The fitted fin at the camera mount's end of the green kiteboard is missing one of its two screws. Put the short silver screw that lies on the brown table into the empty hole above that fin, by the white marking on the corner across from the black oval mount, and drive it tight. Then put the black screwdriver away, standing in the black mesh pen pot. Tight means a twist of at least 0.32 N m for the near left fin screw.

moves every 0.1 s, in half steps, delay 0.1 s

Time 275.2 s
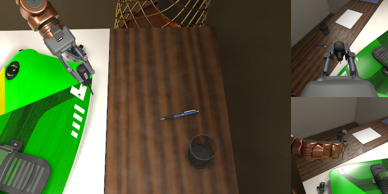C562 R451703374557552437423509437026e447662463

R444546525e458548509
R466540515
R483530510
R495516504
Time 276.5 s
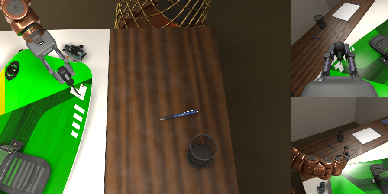C562 R437715379558551437422511438026e437674465

hold
hold
R500500503
R500502503
R502506501
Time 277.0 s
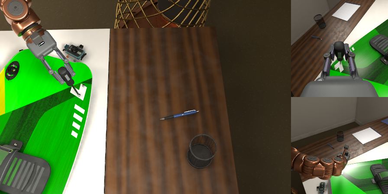C562 R437715379558551437422511438026e437674465

R500510500
hold
hold
hold
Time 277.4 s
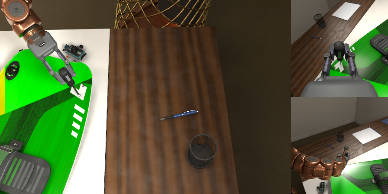C562 R437717379558551437422511438026e437674465

R498500499500516503500
R500502497502530504500e553464522
R502502497502536507500
R500502497504536505500
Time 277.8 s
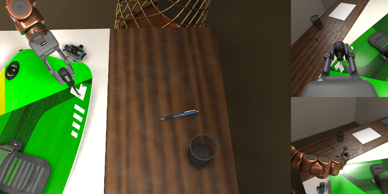C562 R437717379551551431416511446026e442671467

R500504500504534505500
R500504500504530505500e518460536
R500504500505526504500
R498500503505530504500
